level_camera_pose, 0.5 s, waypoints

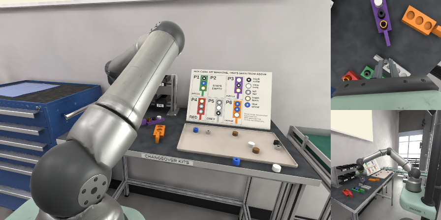R -189 314 784, 15 99 7, 47 -1 -88, 18. Base. Camera 385, 0 35 94, 100 -1 0
R453579446515599507547499412018 B500500500

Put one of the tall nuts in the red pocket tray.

R426580460514598510555500416000
